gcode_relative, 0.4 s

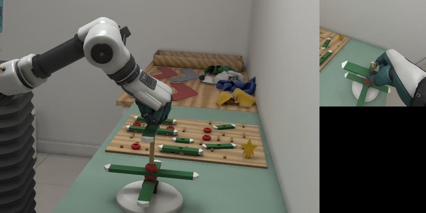R 572 -472 210, 4 43 -90, 98 -18 -4, 3, tips 15 34 124, 16 58 125, 7 45 63, -10 43 57, -22 41 52. Base. Camera 533 -1446 513, 5 96 -27, 100 -4 5

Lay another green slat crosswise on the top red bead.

G91 G1 X0.3 Y-0.1 Z-65.4 A0.0 B0.0 C0.0 S0.0
M100 (index) 0.1 1.0 0.5
